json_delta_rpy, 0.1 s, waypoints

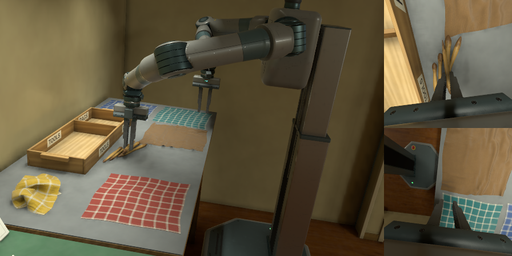R 368 -172 98, 0 0 -100, 100 -1 0, 29. L 619 248 31, 0 13 -99, -100 -4 0, 11. Base. Camera 254 1526 604, 9 -94 -34, -99 -13 10

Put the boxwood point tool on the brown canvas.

{"right": {"position": {"x": 0.0, "y": 0.3, "z": -0.1}, "rotation": {"roll": 0.0, "pitch": 0.0, "yaw": -0.2}}, "left": {"position": {"x": -0.4, "y": -0.1, "z": 9.0}, "rotation": {"roll": 0.0, "pitch": -0.1, "yaw": 0.0}, "grip": 0.00}, "base": {"forward": 0.0, "left": 0.2, "turn_left": 0.0}}
